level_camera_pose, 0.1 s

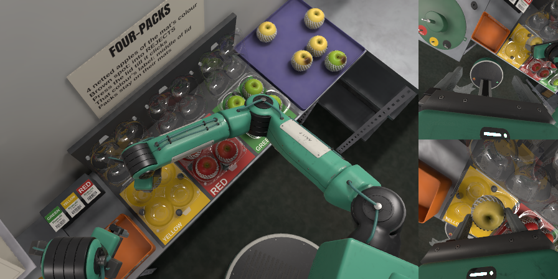R -189 1058 243, -5 100 3, 2 -3 100, 73. L -213 787 0, 0 100 0, 40 0 92, 110. Base. Camera 1193, 0 95 32, 100 0 0
R453764311495600503502497600073 L447697250500600500540500592110 B500500500

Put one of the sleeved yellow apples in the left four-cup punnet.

R443770305494600503502497600070
